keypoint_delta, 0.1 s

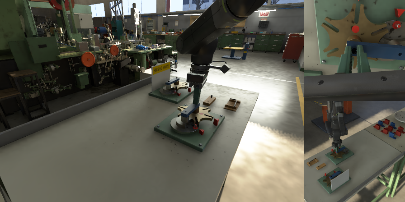R 181 277 578, 0 100 0, -46 0 -89, 9. Base. Camera 376, 0 43 90, 100 1 0

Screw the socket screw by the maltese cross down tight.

R500500501502499488496500516 B500500500
